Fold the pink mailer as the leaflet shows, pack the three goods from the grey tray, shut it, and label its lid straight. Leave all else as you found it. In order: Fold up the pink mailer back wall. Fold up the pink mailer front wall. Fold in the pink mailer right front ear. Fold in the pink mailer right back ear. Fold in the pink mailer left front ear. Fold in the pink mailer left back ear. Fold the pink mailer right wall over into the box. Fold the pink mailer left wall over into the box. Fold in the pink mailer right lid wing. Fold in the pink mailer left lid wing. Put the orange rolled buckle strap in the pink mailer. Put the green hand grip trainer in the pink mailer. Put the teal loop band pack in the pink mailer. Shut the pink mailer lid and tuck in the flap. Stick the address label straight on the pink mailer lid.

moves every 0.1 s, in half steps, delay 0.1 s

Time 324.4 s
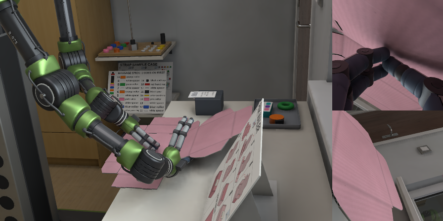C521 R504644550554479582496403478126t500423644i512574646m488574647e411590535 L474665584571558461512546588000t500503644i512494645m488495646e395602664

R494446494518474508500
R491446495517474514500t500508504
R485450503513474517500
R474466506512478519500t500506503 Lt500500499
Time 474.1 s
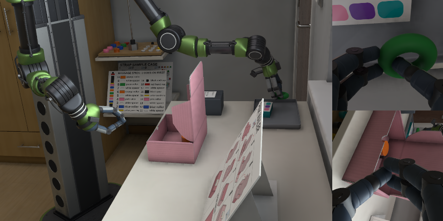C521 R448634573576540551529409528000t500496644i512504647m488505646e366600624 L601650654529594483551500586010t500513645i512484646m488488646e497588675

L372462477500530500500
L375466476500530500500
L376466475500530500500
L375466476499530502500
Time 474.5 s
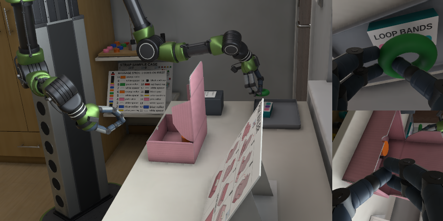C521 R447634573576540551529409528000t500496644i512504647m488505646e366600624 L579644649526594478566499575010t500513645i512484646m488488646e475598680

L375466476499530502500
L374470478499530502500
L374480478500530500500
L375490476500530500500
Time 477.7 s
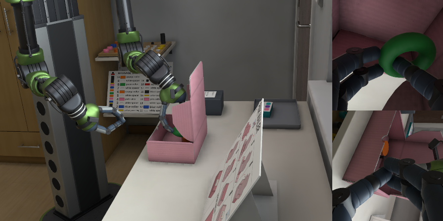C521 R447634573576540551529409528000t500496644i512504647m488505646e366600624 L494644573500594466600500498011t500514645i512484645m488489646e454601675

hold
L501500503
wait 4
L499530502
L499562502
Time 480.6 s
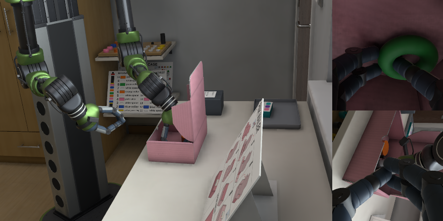C521 R447634573576540551529409528000t500496644i512504647m488505646e366600624 L494665573500594466600500499014t500515645i512482645m488486647e454601675

Lt500508500i500490501
Lt500506501i500489502
Li500490502
Li500490502
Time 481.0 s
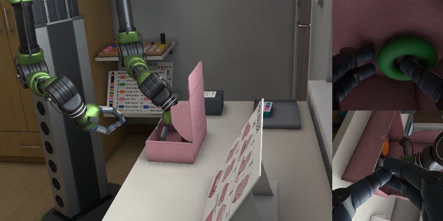C521 R447634573576540551529409528000t500496644i512504647m488505646e366600624 L494665573500594466600500499028t500523645i512477645m488478647e454601675

Li500491502
hold
L499494502i500493503
L499478502
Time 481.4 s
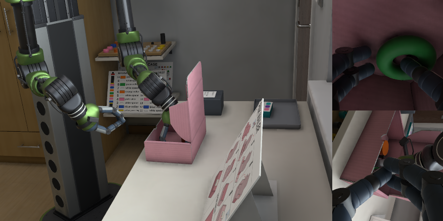C521 R447634573576540551529409528000t500496644i512504647m488505646e366600624 L494664573500594466600500498031t500524646i512473646m488478647e454601675

L499452502
L499420502i500504500
L493406505i500509499
L481414512i500509498
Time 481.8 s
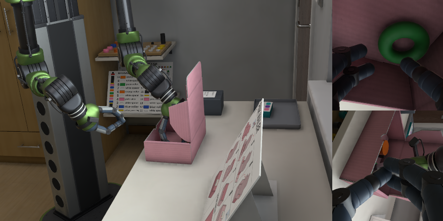C521 R447634573576540551529409528000t500496644i512504647m488505646e366600624 L494655573500594466600500499033t500524646i512469648m488478647e453601676

L468434523
L456452532i500503499
L455468534
L470482524
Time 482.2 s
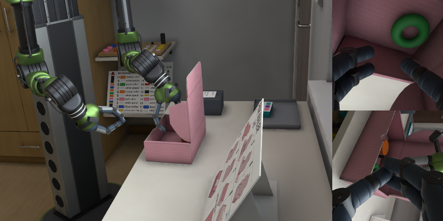C521 R447634573576540551529409528000t500496644i512504647m488505646e366600624 L488644577500594466600500498029t500524646i512477646m488478647e452601679

hold
hold
hold
hold
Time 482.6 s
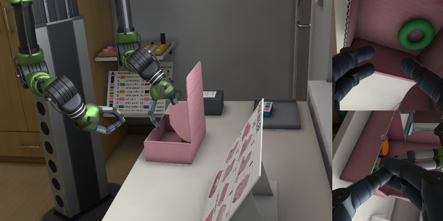C521 R447634573576540551529409528000t500496644i512504647m488505646e366600624 L486642579500594466600500498029t500524646i512477646m488478647e451602682

hold
hold
L499500502
hold
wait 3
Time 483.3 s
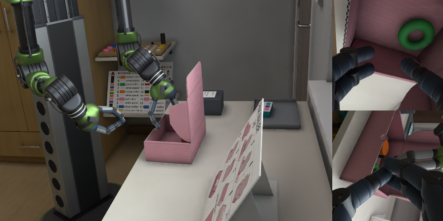C521 R447634573576540551529409528000t500496644i512504647m488505646e366600624 L486642579500594466600500498029t500524646i512477646m488478647e451602682

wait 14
L480504530t500505500i500495500m500495500
L467508562t500513500i500487500m500486500
L474506598500496500500t500521500i500479500m500479500
L497500618500490500500t500526500i500474500m500474500
L515496631500486500500t500528500i500472500m500472500
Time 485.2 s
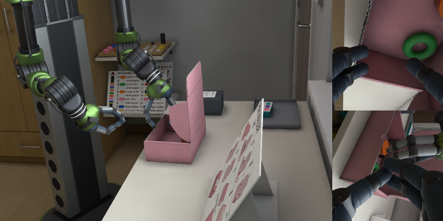C521 R447634573576540551529409528000t500496644i512504647m488505646e366600624 L482643588500594466600500499051t500535646i512467647m488467647e449602691

L521494632500486500500t500526500i500474500m500476500
L522494633500486500500t500520500i500476499m500479500
L523494631500486500500
L530494624500484500500t500509499m500490499
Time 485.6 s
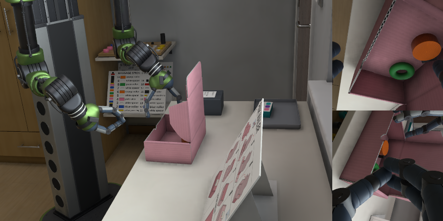C521 R447634573576540551529409528000t500496644i512504647m488505646e366600624 L486643611502594466600500507114t500567646i512434647m488436648e443599712

L543492610502480501500t500505499
L570490582504474505500
L600488555505468507500
L620488537507464508500
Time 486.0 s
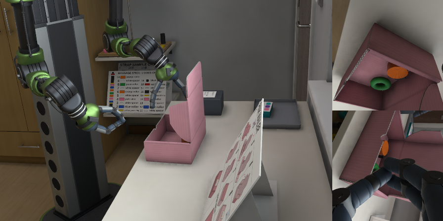C521 R447634574576540551529409528000t500496644i512504647m488505646e366600624 L493641631505594467598501519126t500575645i512426646m488426647e432595722

L626486529507462508500
L629486528507460508500
L629484528507460508500
L629486528508460509500
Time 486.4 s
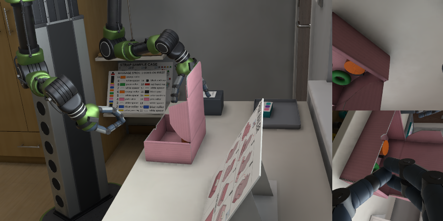C521 R447634573576540551529409528000t500496644i512504647m488505646e366600624 L515639637507595471591506541126t500575645i512426646m488426647e434600705

L629490528508462509500
L627502527508462509500
L627514527507462508500
L625524528507462508500
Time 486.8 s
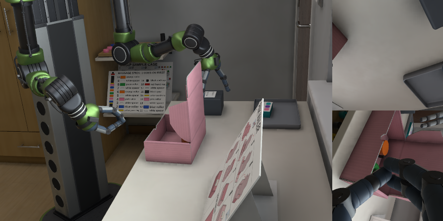C521 R448634573576540551529409528000t500496644i512504647m488505646e366600624 L541638643506597478576510564126t500575645i512426646m488426647e455602687

L625530528507462508500
L622534529507462508500
L623534527507462508500
L623534527507462508500
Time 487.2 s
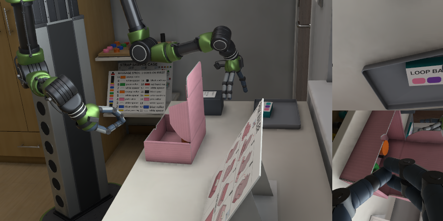C521 R448634573576540551529409528000t500496644i512504647m488505646e366600624 L561643647505598482561511579126t500575645i512426646m488426647e471599680

L620532528505464507500
L602528524506468506500
L577522519504476505500
L542512511503486502500
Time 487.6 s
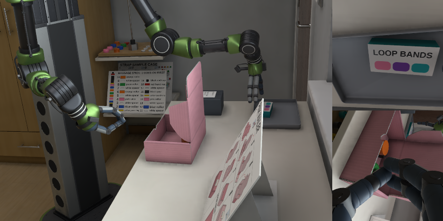C521 R448634573576540551529409528000t500496644i512504647m488505646e366600624 L583650652503599486541511590126t500575645i512426646m488426647e493590674

hold
hold
L497498501
hold
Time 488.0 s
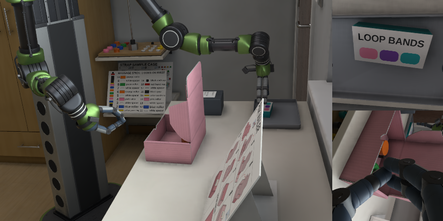C521 R448634573576540551529409528000t500496644i512504647m488505646e366600624 L589651653503599488535510593126t500575645i512426646m488426647e500585672

hold
hold
hold
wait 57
L498524499t500497500i500504500m500502500
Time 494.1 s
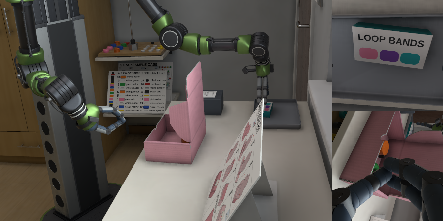C521 R448634573576540551529409528000t500496644i512504647m488505646e366600624 L589651653503599488535510593126t500575645i512426646m488426647e500586672

L498548499500498500500t500495500i500506500m500505500
L498562499t500495500i500506500
L500556500t500495500i500505500m500504500
L500538500t500495500i500505500m500504500
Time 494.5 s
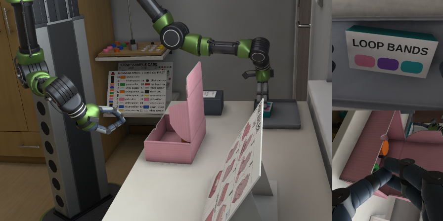C521 R448634573576540551529409528000t500496644i512504647m488505646e366600624 L589658653503599488535510593122t500571645i512432646m488431647e501584672

L499520502t500495500i500505500m500504500
L497506501t500495500i500505500m500504500
Lt500495500i500505500m500504500
Lt500495500i500505500m500504500
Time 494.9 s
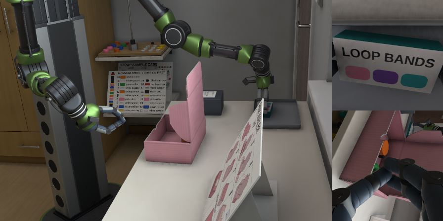C521 R448634573576540551529409528000t500496644i512504647m488505646e366600624 L589664653503599488535510593111t500564646i512437646m488436647e503583671

Lt500501500i500500501m500504499
Lt500499500i500502500m500499499
L497494501t500494501i500505501m500502501
L497482501t500488502i500509501m500505502
L497464501t500486502i500511501m500509502
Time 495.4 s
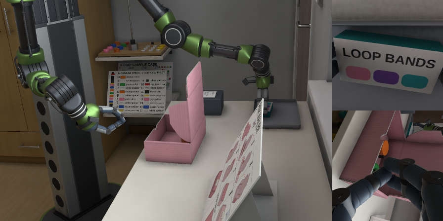C521 R448634573576540551529409528000t500496644i512504647m488505646e366600624 L589663653503599488535510593107t500563645i512439646m488438647e503583671

L497438501
L497424501i500512501m500509501
L498438499
hold
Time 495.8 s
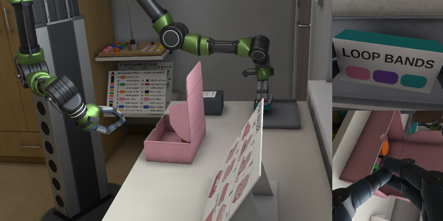C521 R448634573576540551529409528000t500496644i512504647m488505646e366600624 L589653653503599488535510593104t500561646i512440646m488439647e500585672

L497490501
hold
hold
hold
hold
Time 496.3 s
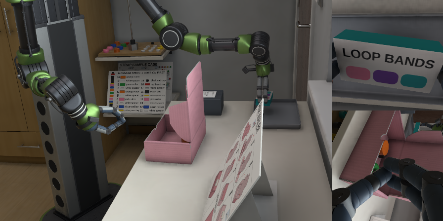C521 R448634573576540551529409528000t500496644i512504647m488505646e366600624 L589651653503599488535510593104t500561646i512440646m488439647e500585672

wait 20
Li500512502m500507501
hold
hold
hold
hold
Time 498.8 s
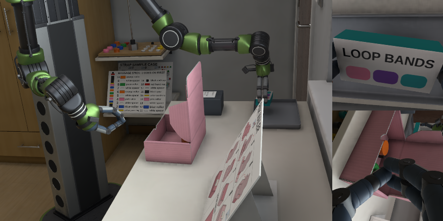C521 R448634573576540551529409528000t500496644i512504647m488505646e366600624 L589651653503599488535510593104t500561646i512440647m488439647e500585672

hold
R497496501 L497496501
R497486501e501488498 L497486501e500486500
R497470501e501470498 L497468501e500468500
R498452499e501454498 L500450500e501452498
R497444501e501450498 L498442499e501448498
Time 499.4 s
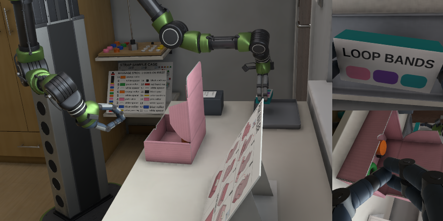C521 R448631573576540551529409528000t500496644i512504647m488505646e366598624 L589648653503599488535510593104t500561646i512440647m488439647e500584672

R497444501e501450498 L497442501e501450498
R499454502e501452498 L497454501e501450498
R500472500e501466498 L497472501e503464499
hold
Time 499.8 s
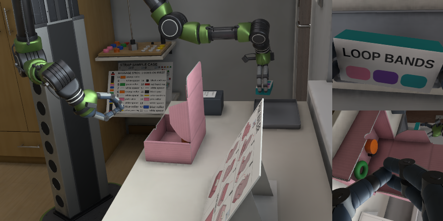C521 R448622574576540551529409528000t500496644i512504647m488505646e366589624 L589639653503599488535510593104t500561646i512440647m488439647e500575672

hold
R497500501
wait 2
R497498501 B500499501
B502493507
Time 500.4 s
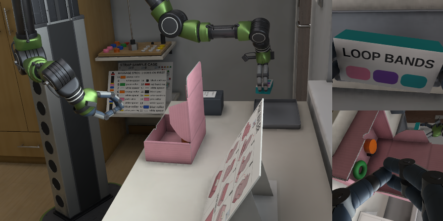C521 R448621574576540551529409528000t500496644i512504647m488505646e366587624 L589638653503599488535510593104t500561646i512440647m488439647e500572672

B505483518
B509471530
B513460541
B516451550
